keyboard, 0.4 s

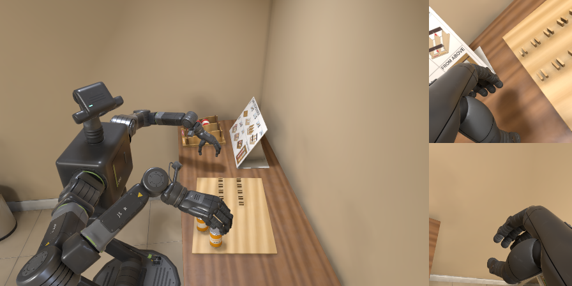R 21 646 547, 41 91 -9, 88 -42 -20, 24, tips 16 27 124, 21 67 125, 4 66 125, -13 67 121, -28 69 109. L -23 934 1280, -2 100 -4, -100 -2 6, 74, tips 15 -2 124, 21 -91 125, 4 -91 125, -12 -92 122, -28 -93 108. Base. Camera 1843, 1 56 83, 100 -1 0

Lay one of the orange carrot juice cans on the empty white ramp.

L> d3 f7 s96 k11 e8 j6
